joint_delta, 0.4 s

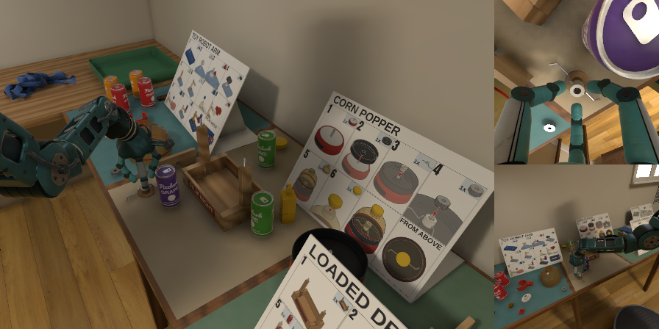R joints -62 26 61 -27 -56 -135, 351 422 829, 0 0 -100, -90 -44 0, 36, tips 0 -26 153, 23 13 153, -23 13 152. Torso joints 764. Base. Camera 275 -392 1455, 34 72 -60, 90 -44 -1

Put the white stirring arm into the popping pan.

R499512440480541535499t500500500i500500500m500500500
